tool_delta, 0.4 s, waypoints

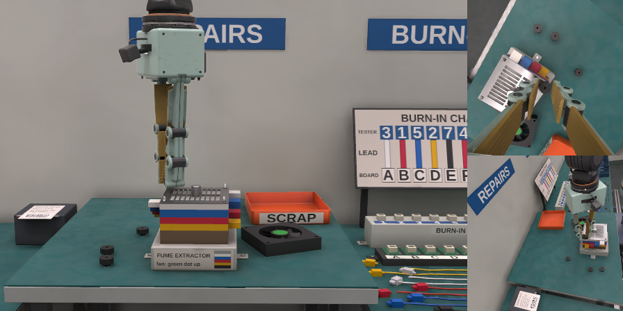R -108 196 987, 0 100 0, -44 0 90, 27. Base. Camera 334, 0 17 99, 100 0 0

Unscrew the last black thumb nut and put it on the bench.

R501500500500500500492 B500500500
